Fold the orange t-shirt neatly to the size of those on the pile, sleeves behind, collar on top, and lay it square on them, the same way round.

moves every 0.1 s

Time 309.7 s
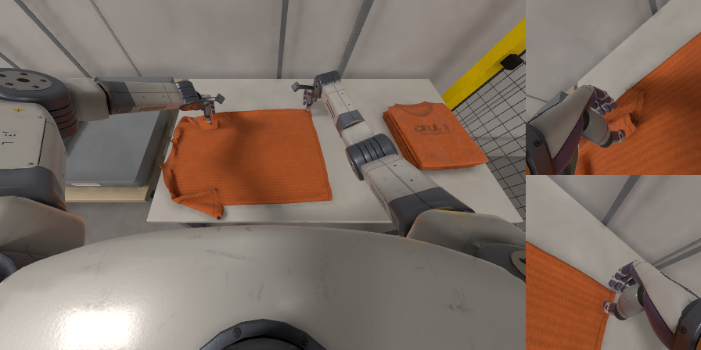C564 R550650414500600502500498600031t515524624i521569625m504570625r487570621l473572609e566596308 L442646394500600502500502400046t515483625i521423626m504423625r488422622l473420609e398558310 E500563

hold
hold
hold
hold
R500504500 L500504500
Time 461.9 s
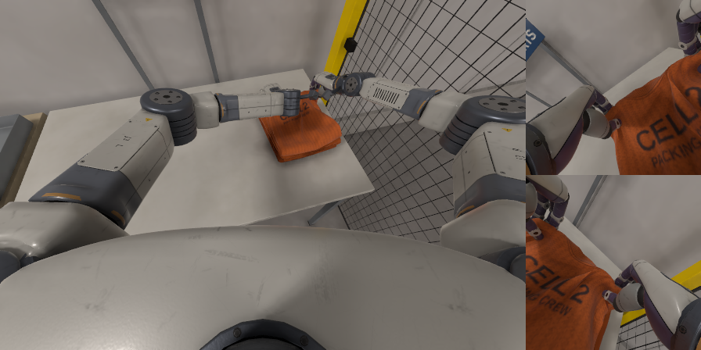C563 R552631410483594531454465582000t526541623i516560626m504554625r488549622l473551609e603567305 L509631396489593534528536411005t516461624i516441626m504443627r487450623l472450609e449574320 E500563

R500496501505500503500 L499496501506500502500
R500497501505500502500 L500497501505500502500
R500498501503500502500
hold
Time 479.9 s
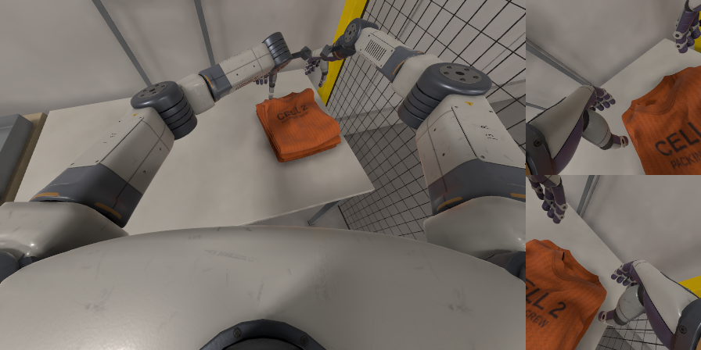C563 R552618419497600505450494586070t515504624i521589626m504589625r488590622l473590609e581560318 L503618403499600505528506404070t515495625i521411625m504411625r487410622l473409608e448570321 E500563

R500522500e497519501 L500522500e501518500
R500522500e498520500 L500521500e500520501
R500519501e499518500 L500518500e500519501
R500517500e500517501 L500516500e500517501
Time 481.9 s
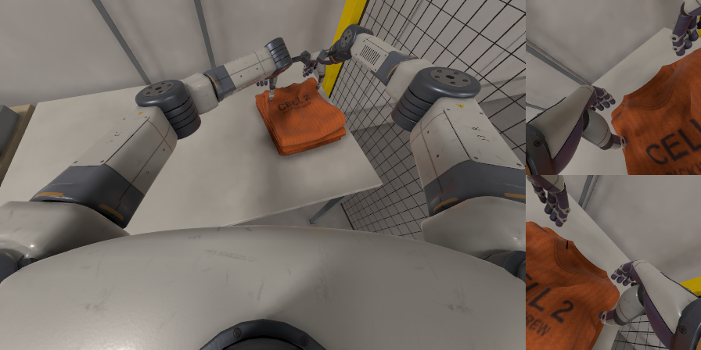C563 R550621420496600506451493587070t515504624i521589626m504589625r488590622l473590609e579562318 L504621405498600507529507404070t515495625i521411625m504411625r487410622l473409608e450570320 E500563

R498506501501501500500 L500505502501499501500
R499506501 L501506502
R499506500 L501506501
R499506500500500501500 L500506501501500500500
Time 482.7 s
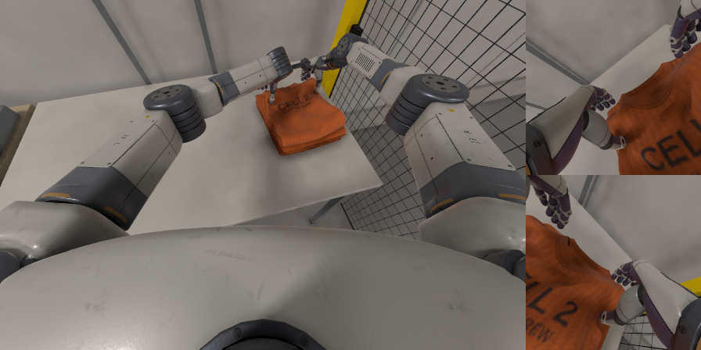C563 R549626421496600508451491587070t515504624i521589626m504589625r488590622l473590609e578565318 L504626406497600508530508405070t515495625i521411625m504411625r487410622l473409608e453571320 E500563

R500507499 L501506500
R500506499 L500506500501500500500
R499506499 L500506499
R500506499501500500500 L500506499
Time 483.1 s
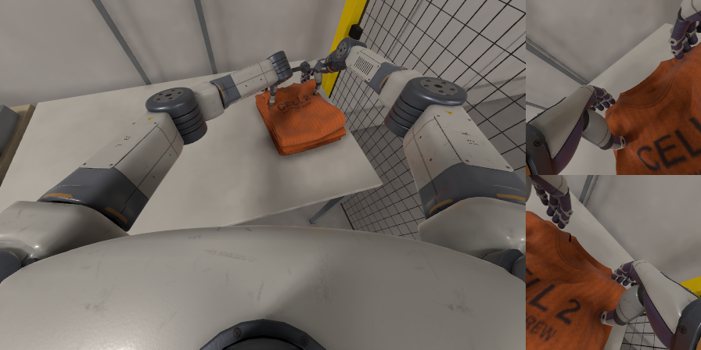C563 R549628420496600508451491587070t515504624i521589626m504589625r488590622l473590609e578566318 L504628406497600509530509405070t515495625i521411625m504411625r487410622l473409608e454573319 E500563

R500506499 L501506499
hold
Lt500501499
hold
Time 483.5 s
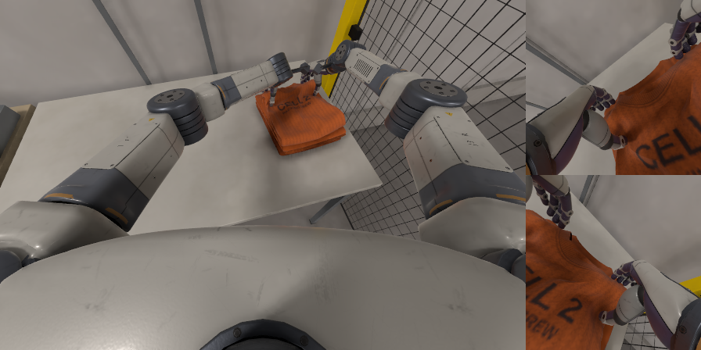C563 R549629420496600509452490587069t515505624i521589626m504589625r488590622l473590609e578567318 L505629406497600509530509405069t515494624i521411625m504411625r487410622l473409608e454573319 E500563

Lt500502499
Lt500502500
Rt500505500i500497500m500495500r500496500l500496500 Lt500493500i500506500m500505500r500505500l500505501
Rl500496500 Lt500493501
Rt500505500i500497500m500495500r500496500l500497500 Li500506500m500505500l500505500
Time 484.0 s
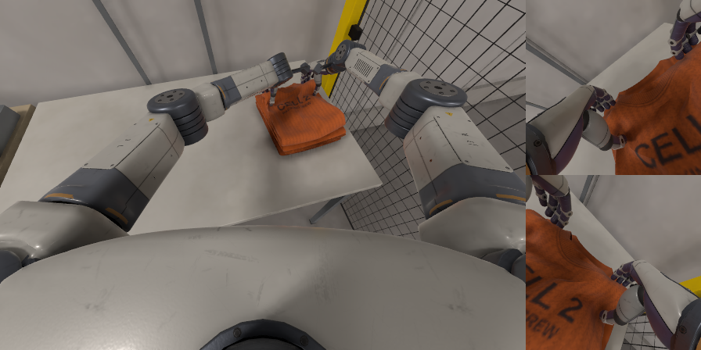C563 R549629420496600508452491587064t515507624i521587626m504585625r488587622l473584611e578567318 L505629406497600509530509405062t514492624i521416625m504415625r487414622l473414610e454573320 E500563

Rt500505500i500497500m500495500r500496500l499501499 Lt501494500i500505500m500505500r500505500l500504500
Rt500505500i500496500m500495500r500495500l499503498 Lt501495500i500505500m500505500r500505500l500504500
Rt500505500m500495500r500495500 Li500505500m500505500r500505500l500504500
Rt501506500i500496500m500495500r500495500l499508498 Lt500495500i500505500m500505500r500505500l500504500
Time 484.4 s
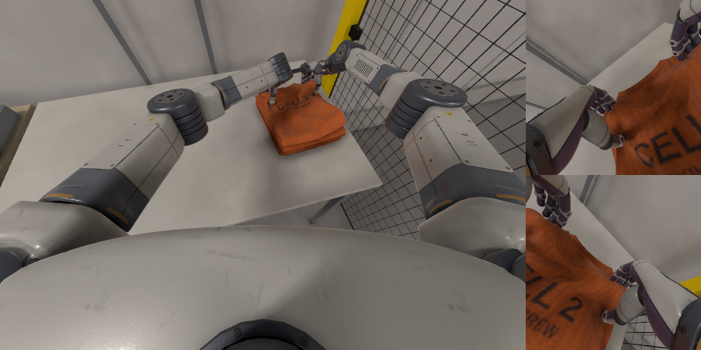C563 R549629420496600508452491587058t514509624i521583626m504579625r488581622l473583611e578567318 L505629406497600509530509405054t515490624i521422625m504421625r487420622l473419609e454573320 E500563

R500503501i500496500m500495500r500495500 Li500505500m500505500r500505500l500504500
Ri500496500m500495500r500495500 Li500505500m500505500r500505500l500504500
Rt501500500i500495500m500495500r500495500 Lt501494500i500505500m500505500r500505500l500504500
Ri500495500m500495500r500494500 Li500504500m500505500r500506500l500504500
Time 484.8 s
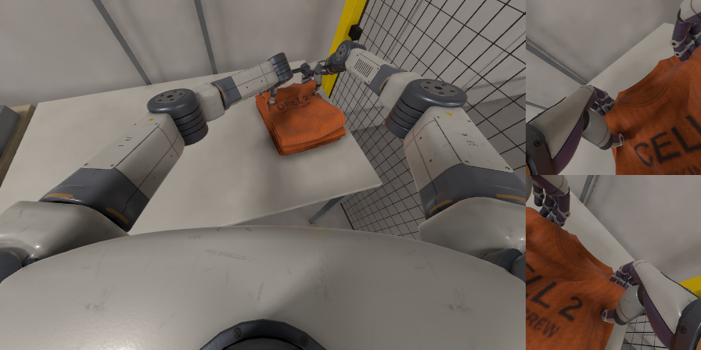C563 R549629420496600508452491587051t515509624i521578626m504573625r488575622l472590609e578567318 L505629406497600509530509405046t515488624i521428625m504427625r487426622l473424609e454573320 E500563

Ri500494499m500495500r500494500 Li500504500m500505500r500506500l500504500
Rt500501500i500494499m500495500r500494500 Lt500499500i500504500m500505500r500506500l500504500
Ri500494500m500495500r500494500 Li500504500m500505500r500506500l500504500
Rm500495500r500494500 Li500504500m500505500r500506500l500504500
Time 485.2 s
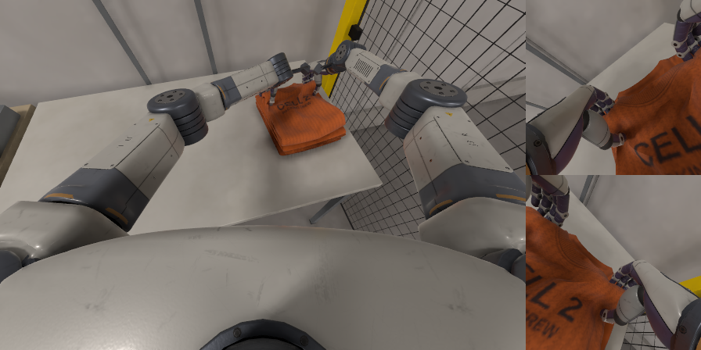C563 R549629420496600509452490587045t515509624i521571625m504567625r488567622l472590609e578567318 L505629406497600509530509405041t515489624i521432625m504433625r487434622l473429609e454573320 E500563

Ri500496500m500495500r500494500 Li500504500m500505500r500506500l500505500
Ri500494500m500495500r500494500 L499502501i500505500m500505500r500506500l500505500
Rm500495500r500494500 Li500505500m500505500r500506500l500505500
Ri500495500m500495500r500494500 Li500505500m500505500r500506500l500505500
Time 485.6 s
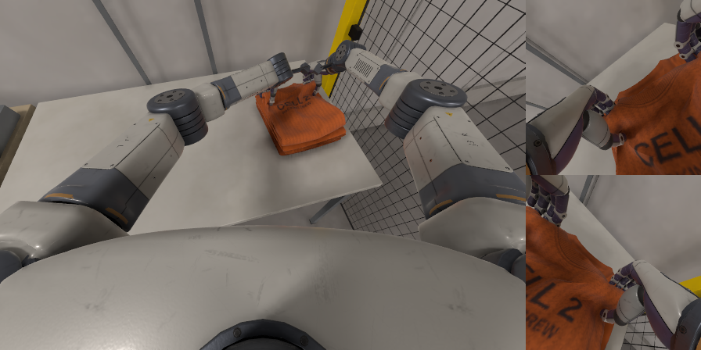C563 R549629420496600508452490587040t515509624i521566626m504561626r488560622l472590609e578567318 L505629406497600509530509405036t515489624i521438625m504439626r487441622l472435609e454573320 E500563

Ri500494500m500495500r500494499 Li500505500m500505500r500506500l500505500
Ri500494500m500494500r500494499 Li500505500m500506500r500506500l500506500
Ri500493500m500494500r500494500 Li500506500m500506500r500506500l500506500
Ri500493499m500494499 Li500506500m500506500r500506499l500506500
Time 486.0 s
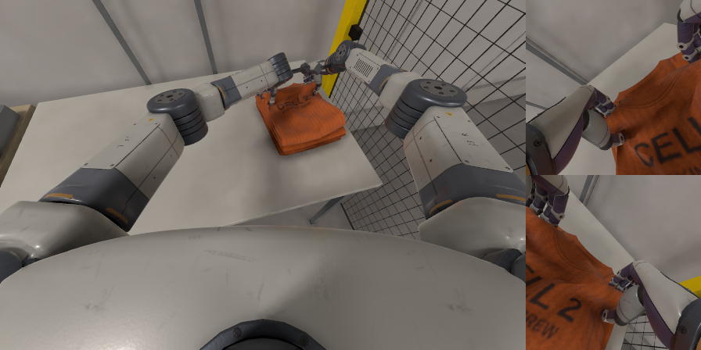C563 R549629420496600509452490587034t515509624i521560626m504554626r488552622l472590609e578567318 L505629406497600509530509405030t515489624i521443626m504446626r487449622l472442609e454573319 E500563

Ri500492499m500494499r500495500 Li500507499m500506499r500505499l500506500
Ri500492499m500494499r500495500 Li500507499m500506499l500506500
Rm500495500 L499503501i500507499m500505500l500506500
Ri499493499
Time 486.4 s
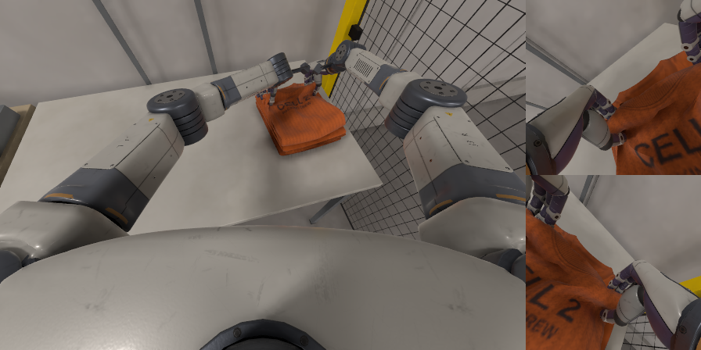C563 R549629420496600509452490587028t515508624i522554626m504548625r488547622l472590609e578567318 L505629406497600509530509405024t515489624i521450626m504452626r487453621l472450610e454573319 E500563

Ri499493499 Lt501482499i499505498m500502499
Lt502467494i498512495m501506496
Rt501516499i499493497m500497498 Lt503456487i498518491m501509494
Rt502530496i499488495m501494497l500499500 L499502501t504460487i498519491m501510495
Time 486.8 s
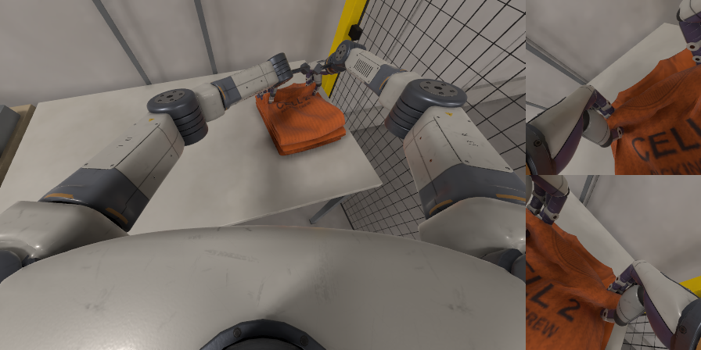C563 R549629420496600509452490587020t514512624i521548625m504546624r488547622l472590609e578567318 L505629406497600509530509405009t515477624i520452625m505453625r487453621l472451610e454573320 E500563

R500504501t504542490i498483491m501491495 Lt504463487
Rt504540489i498483491l500499500 Lt504463486i498519490
R499503501i497483491l500498501 L499503502t504461485
Rt504535489i497483491l500497501
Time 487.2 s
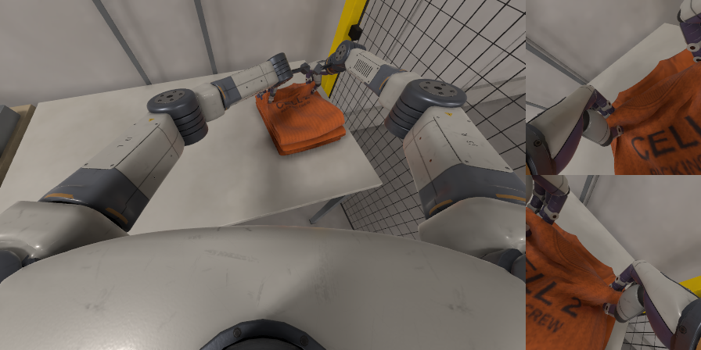C563 R549629420496600508452491587009t514522624i521546624m506545624r488547622l472588610e578567318 L505629406497600509530509405008t515476624i521452625m504452626r487453621l472451610e454573320 E500563

Rt504535488l500498500
Rt504537487l501500500
Rl500501500
hold
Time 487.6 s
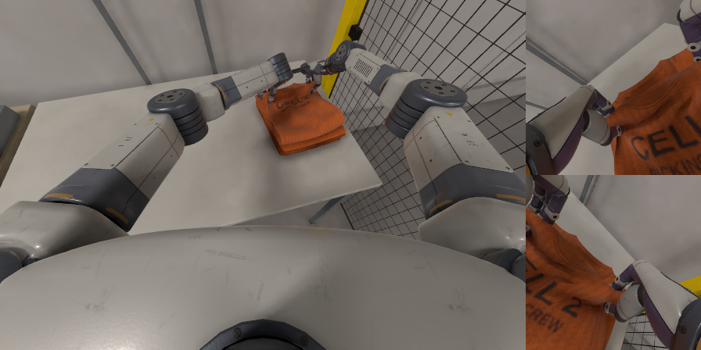C563 R549629420496600509452490587009t514522624i522547625m506546625r488547622l472588610e578567318 L505629406497600509530509405008t515475624i521452625m504452626r487453621l472451610e454573320 E500563

Rl500501500
hold
R499502501
hold
R499503502
hold
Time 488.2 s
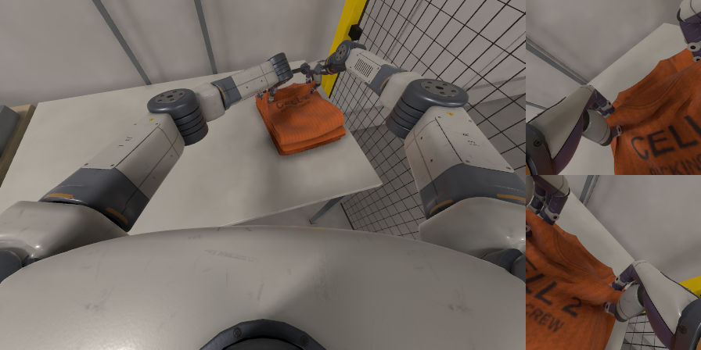C563 R549629420496600509452490587009t514523624i522547625m506546625r488547622l472588610e579567318 L505629406497600509530509405008t515475624i521452625m504452626r487453621l472451610e454573320 E500563

hold
hold
R500503501
hold
hold
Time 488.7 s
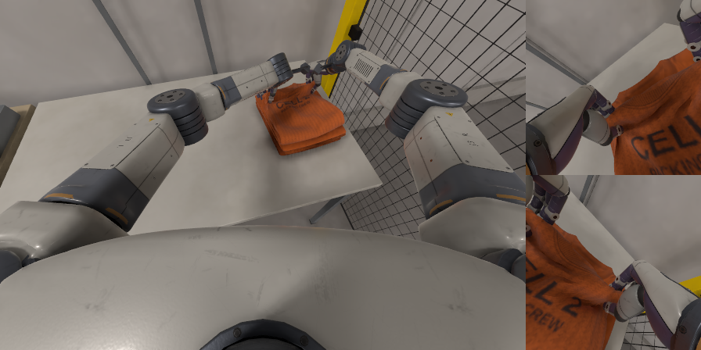C563 R549629420496600509452490587009t514523624i522547625m506546625r488547622l472588610e579567318 L505629406497600509530509405008t515475624i521452625m504452626r487453621l472451610e454573320 E500563

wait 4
R499501501500500501500 L499501501501499501500
R499499501501500501500 L499499501502499501500
R500497501502500501500 L499498501502500501500
R500496500502500501500 L499496501502500501500
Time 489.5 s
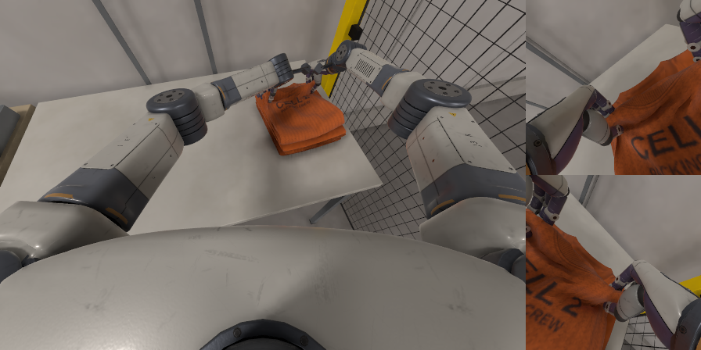C563 R549628420495599510452489587009t514523624i522547625m506546625r488547622l472588610e580567317 L505628405496599511531511405008t515475624i521452625m504452626r487453621l472451610e453573319 E500563

R500494500503501502500 L499495501503500501500
R499493500503501502500 L500493501503500501500
R500492500503500502500 L499493501503500501500
R500492500503500502500 L500492501504500501500
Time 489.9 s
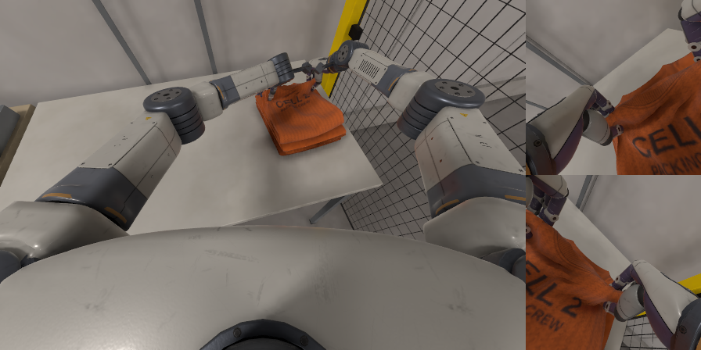C563 R549626420493599513453485587008t514524624i522547625m506547625r488547622l472588610e584566316 L504626406495599514530515406008t515475624i521452625m504452626r487453621l472451610e452572320 E500563

R500492501503500502500 L499492501504500501500
R499492502504500502500 L499491502504500502500
R499491503504500503500 L499491503505500502500
R499492503505500503500 L499492504506500502500
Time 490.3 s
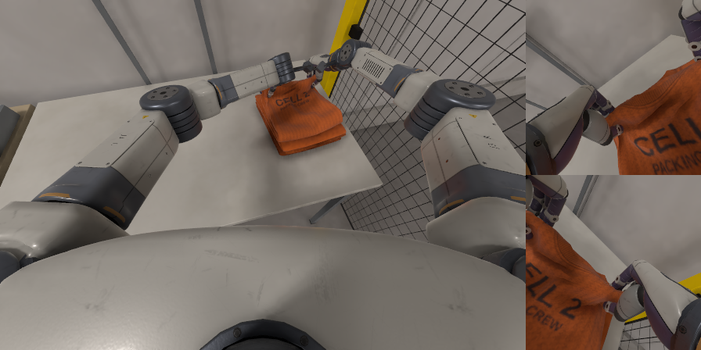C563 R548622421490598519453479586008t515524624i522548625m506547625r488547622l472588610e587566314 L504622407493598520530522407008t515474624i521451625m504452627r487453621l472451610e451572320 E500563

R499492504505500503500 L498493504506500502500
R498493505505500503500 L498493505505500502500
R498494506505500503500 L498494506505500502500
R498496506505500503500 L498496506505500501500
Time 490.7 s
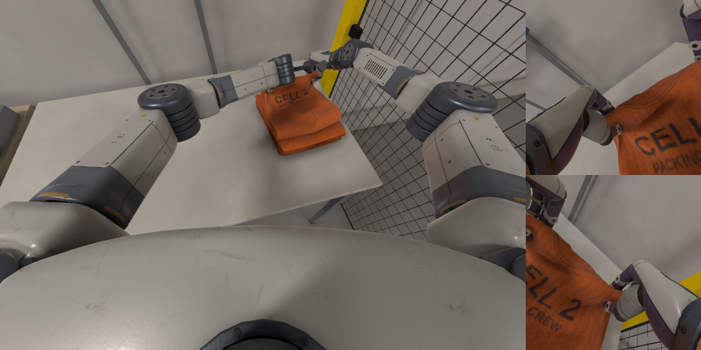C563 R548619423486596525455471584008t515524624i522548625m506547625r488547622l472588610e589567314 L503619409490596528529529409008t515474624i521451625m504451627r487453621l472451610e450571320 E500563

R498498507504500502500 L498498506504500501500
R497500507503500502500 L497499507503500501500
R497499507 L497499507503500501500
R498500507502500501500 L497500506
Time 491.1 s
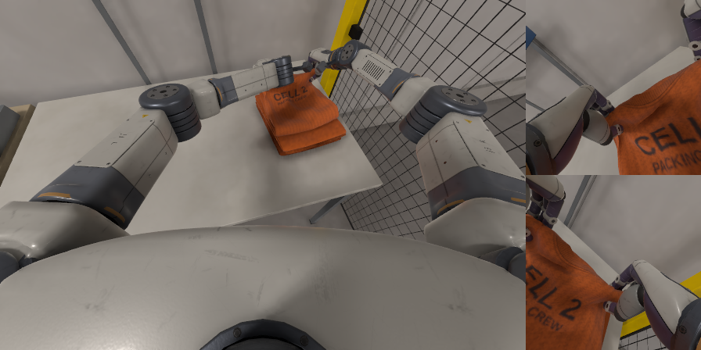C563 R547619426483594530455466583008t515524624i522548625m506547625r488547622l472588610e586569314 L502618412489594532529534411008t515474624i521451625m504451627r487453621l472451610e451571320 E500563

R497500506502500501500 L498501506502500500500
R498501505502500501500 L498501506502500501500
R499501505 L498501505502500501500
R499501504501500501500 L498500504
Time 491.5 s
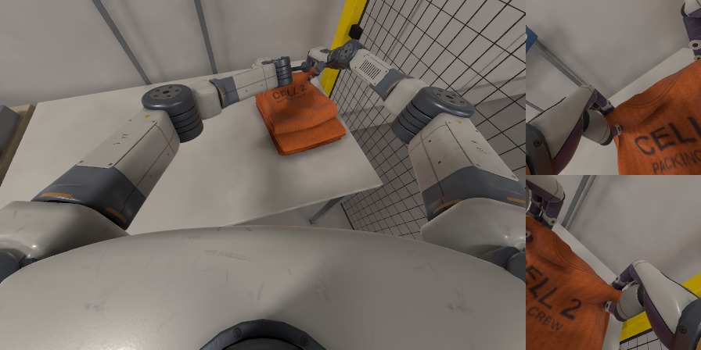C563 R546619428482593532456464582008t515524624i522548625m506547625r488547622l472588610e583570315 L501619414488593535529537411008t515474624i521451625m504451627r487453621l472451610e452571320 E500563

L499500502501500500500
R500500501501500500500
hold
hold
